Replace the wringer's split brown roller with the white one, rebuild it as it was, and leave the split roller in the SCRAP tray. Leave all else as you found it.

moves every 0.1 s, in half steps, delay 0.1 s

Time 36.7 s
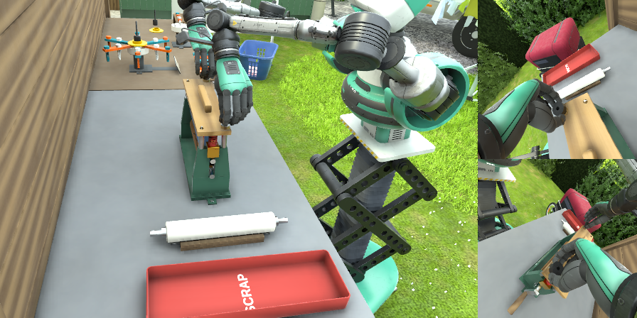C534 R487608529500600500551500414023t516528624i521565625m504567625r487562621l472564609e537578596 L502608457501600500468500595023t514472624i521432626m503434626r488438622l473437609e569553443

Rt498512497i500494498m500493497r500499500l500499500
R500500500500500500500 L500500500500500500500
hold
hold
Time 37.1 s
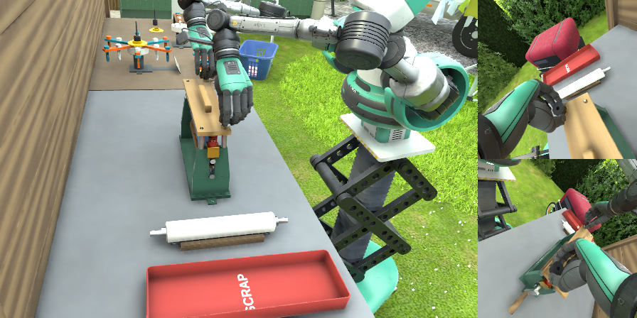C534 R487608529500600500551500414023t516528624i522565625m504566625r487561621l472563609e537578596 L502608457501600500468500595023t515472624i521432625m503435625r488438622l473437609e569552443

hold
hold
L500500500
hold
Lt502489497
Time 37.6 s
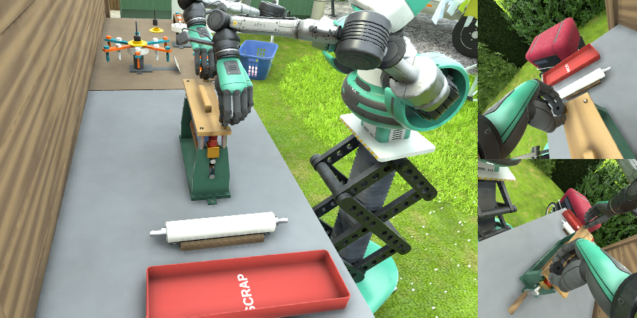C534 R487608529500600500551500414023t516528624i522565625m504567625r487561621l472563609e537578596 L502608457501600500468500595023t516472624i521432625m503435625r488438622l473437609e569552443

hold
R500500500
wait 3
R500498500500496500500t499509498i499497499m500495498 L498498500500496500500t501492498i500506499m501502499
R498496500500502500500t500502500i500499500m500498500 L496496499498502502500t500498500i500502500m500501500
R500496500502544500500t500499500i500501500m500501500r500501500l500501500 L494496499498544502500t500501500i500499500m500499500r500499500l500499500
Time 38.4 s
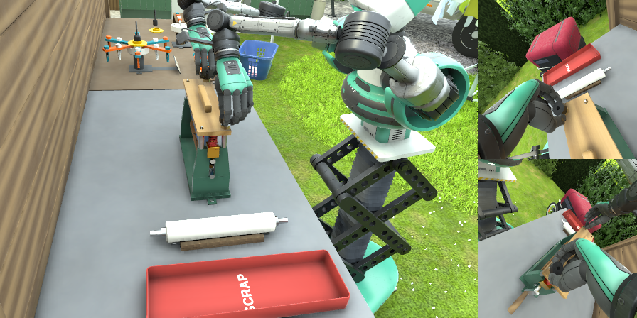C534 R487608529500600500552500414023t516528624i521565625m504567625r487561621l472563609e537578596 L502608457501600500466501594023t515472624i521432626m504434626r488438622l473437609e569552443

R500496500502592500500t500499500i500501500m500502500r500502500l500502500 L496498501500592502500t501502500i500499500m500499500r500498500l500498500
R502498498500618500500t500498500i500502500m500502500r500503500l500503500e551488598 L500498502500616500500t502502500i500498500m500498500r500497500l500497500e561470423
R502498498498620502500t500497500i500502500m500502500r500503500l500503500 L501498504500620500500t501502500i500497500m500498500r500497500l500497500
R500500498498616502500i500502500r500503500l500503500 L500498502500616500500t500503500i500496500m500497500r500496500l500496500
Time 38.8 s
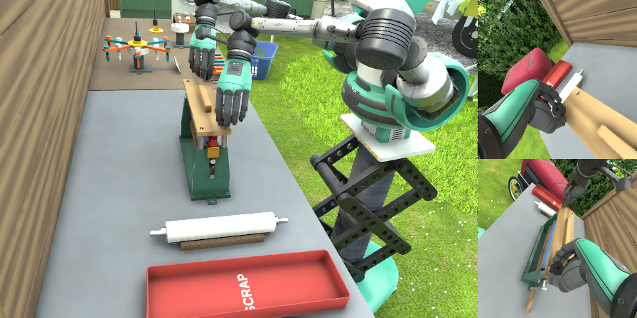C534 R487608529500600502491502400028t516526624i522568625m504570626r487563621l472565609e542577609 L502608457500600499528501596028t515474624i521430626m503432626r488436622l473435609e576548434

R501502496498612502500m500501499e534468535 L502500502500612500500i500499500m500498499e564516415
R501500496498608502500r500501500l500501500 L502498500500608500500m500497500r500496500l500496500
R501498496498608502500 L504498499500608500500t500501500r500495500l500494500
R498498498498608500500r500502500l500501500 L504498499500606500500m501499500e550548433
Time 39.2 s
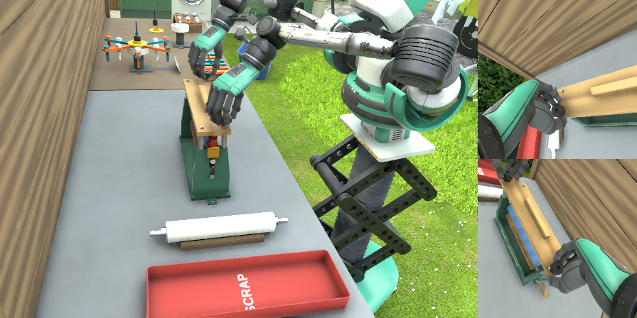C534 R487608528500600501423501436032t516524624i522570625m504571625r487565621l472567609e549571617 L502608457500600499589500547033t515477624i521428626m503429626r488432622l473431610e589551417

R498500498500606500500 L502500498500604500500
R496500499500606500500e476458436 L500500498500604498500
R496500499500604500500l500501500 L501500496502602498500
R496500501500604500500 L501500496502602498500e488566481
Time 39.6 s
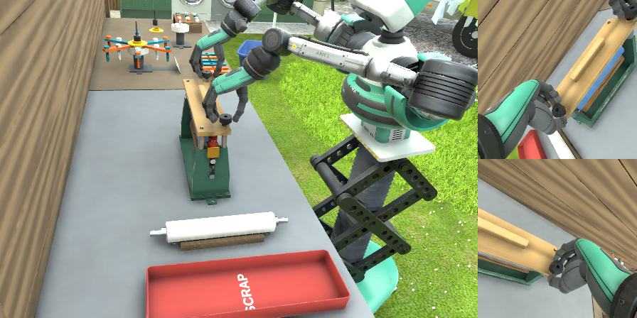C534 R487608528500600500400500506032t516524624i522570625m504571625r487567621l472568609e546563608 L502607457500600498596499473033t515477624i521429626m504428625r488428622l473426609e597561406

R498500500502608500500 L501500494500608498500e460580494
R498500500502616498500t500499500i499501500r500504500l500506500e477476391 L501502494500616498500
R500504500500622498500e492462380 L501504496500622498500
R498498502500626500500e506458379 L498496498500624498500
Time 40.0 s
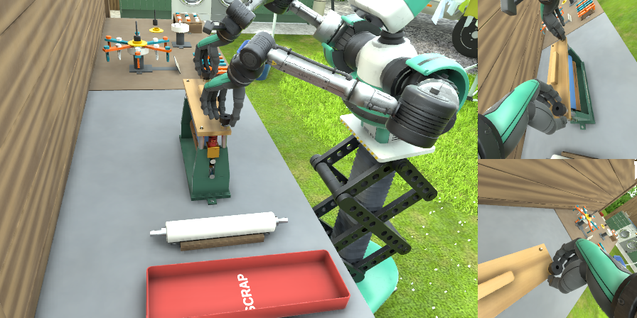C534 R486608528500600500434500575032t516523624i521570625m504571625r487569621l472571609e541558589 L503608456500600498549499413033t515477624i521429626m504428625r488428622l473426609e591574405

R501498504500602500500t499504500i500496500m500496500r500496500l501495500e505480403 L502500500500600498500t500495501i500507500m500505500r500506500l500504500
R500496502500556500500l501495500 L502498502502558498500e450512543
R500498500500520500500i500496500m500496500 L502500502500524498500t500495500m500505500r500506500l500504500
R502500500500508500500t500499500i500496500m500496500r500497500l500497500 L502500500498510500500t500498499i500504499m500500499r500505500l500506500
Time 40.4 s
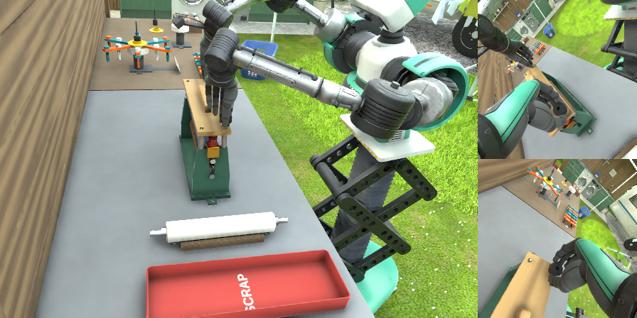C534 R486608528500600501487499599028t514525624i521567625m504568625r487567621l473569609e542553571 L502607456500600500493500400026t515474625i521432626m504433626r488433622l473430610e577576415

R502500498500480500500t501502500i500499500m500501500r500496500l500496500 L502500500498478500500t500493498i500505498m500501499r500505500l500507500
R502500498500428498500t501507499i500497499m501500500e514476554 L502500500498428500500t501487497i500508498m500502499
R505498497500390500500t501512498i500496499m500500499 L502498500500392500500t501485496i499509498m500503499
R506496499500380500500t500514496i500494498m500498499e526480605 L504496503502380502500t502486496e584482439
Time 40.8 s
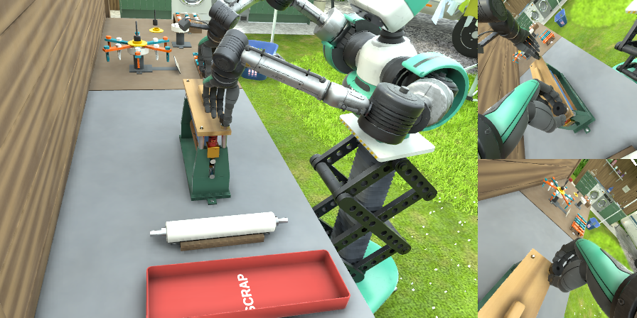C534 R486608528500600501458499591026t516526624i521566625m504567625r487563621l473566610e542551574 L502608456501600498523498403024t514472624i522433626m504433625r488439622l473436610e580577412

R506498499500382500500 L501498504502380502500i499511497m500503499
R504498501500384500500i499491498m500495500r500499500l500498500e527508608 L499498506502386502500t503487497m500504499
R504498501498388500500t498511497i499490498m501495499 L499498506502390502500
R506498501498390500500 L499498506502390502500
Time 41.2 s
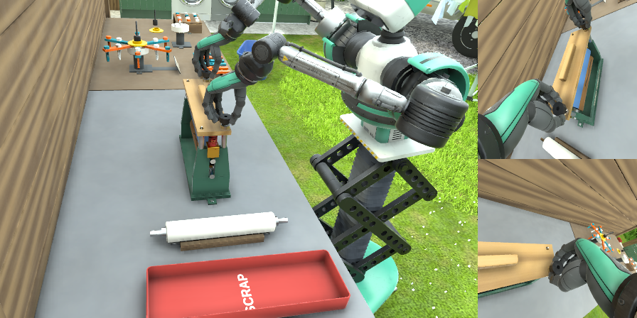C534 R486608528500600501405500531023t517529624i521567625m504567625r487562621l473564609e547550595 L503608457501600499587499451023t513472624i521434626m504434625r488439622l473437609e595572403

R506498501498390500500e523544586 L497498505500390502500e487456522
R504498501500390500500 L497498505500392502500t505485496m500502499
R504498503498392500500 L497498504500394502500
R504496503498394500500 L495498503500394502500e443460560
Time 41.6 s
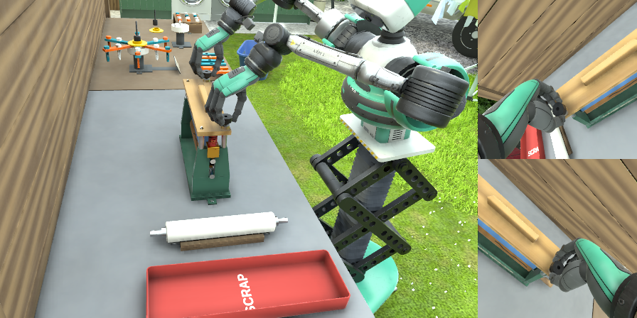C534 R487608528500600502410501456023t514529624i521566626m504568625r487562621l473563609e551558612 L502608457500600500597500525023t513473624i521434626m504434625r488439622l473437609e593565406

R502496502498396502500e487558516 L495498503498394500500
R499496504498394502500e468578496 L496498501498394500500e459478549
R499496504500388500500 L496498501500390500500t507485496i499508498e434480585
R499496504500384498500 L496500501498382498500e440464606
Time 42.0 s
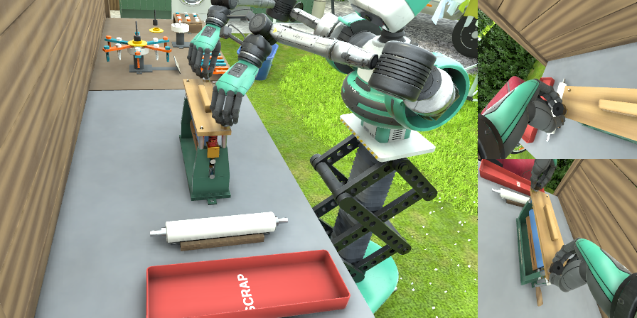C534 R487608528500600501464501407023t514529624i521566626m504568625r487562621l473563609e548571616 L502608457499600500554500584023t513473624i521434626m503434624r488439622l473437609e582558418

R497496504500380500500 L498500500498378498500e447458620
R497496504500380500500t501509498i500494498m500496499 L498498500498380500500t506488497i500507498e453482609
R498496502500416500500t500503499i500498499m500498499 L498498500500416500500t502496499i500503499m500501500
Rt500499500i500501500m500501500 Lt499501500i500501500m500499500
